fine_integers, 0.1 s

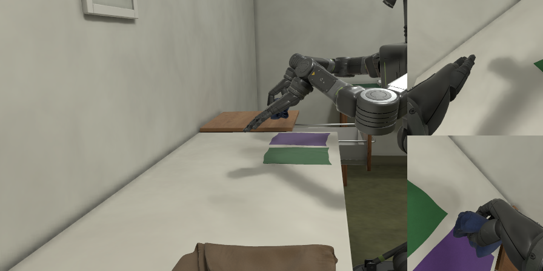R 453 -335 936, -5 0 -100, 100 0 -5, 20, tips 14 27 125, 22 62 125, 4 62 126, -12 57 122, -28 58 110. L 492 155 938, 1 0 -100, -100 0 -1, 30, tips 55 -104 74, 26 -144 97, 4 -154 102, -18 -145 97, -40 -123 85. Base. Camera 572 1457 1227, 12 -97 -21, -99 -11 -7
45287,-33539,93602,-21949,-21951,627,2018,1397,2694,12512,2158,6198,12534,388,6226,12559,-1227,5675,12172,-2786,5824,10963,49151,15471,93781,-22163,22143,-67,2974,5512,-10383,7434,2638,-14364,9657,410,-15351,10217,-1756,-14505,9735,-3970,-12264,8528,0,0,0

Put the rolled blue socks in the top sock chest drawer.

45489,-33390,93483,-21927,-21934,669,576,1513,3136,12431,2128,6058,12486,391,6158,12501,-1215,5540,12121,-2771,5886,10964,49347,15582,93603,-22200,22148,-30,2976,5513,-10378,7440,2644,-14375,9645,410,-15362,10204,-1751,-14506,9735,-3944,-12254,8486,-1868,-305,-215
